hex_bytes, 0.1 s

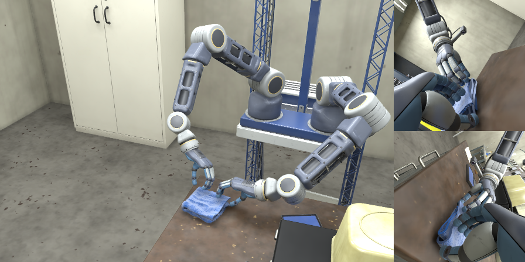R 7 760 1030, -11 94 -33, 83 -10 -55, 36, tips 13 15 104, 18 64 105, 4 63 105, -11 64 102. L 89 772 971, -57 81 14, 71 57 -42, 35, tips 13 -16 105, 18 -63 105, 3 -64 105, -11 -64 102. Camera 1618, -1 48 88, 100 1 0

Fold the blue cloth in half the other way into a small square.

8008008008008008008E58008008008008008008008008008008008008008008008008008007FB800800800800800800800800800800800800
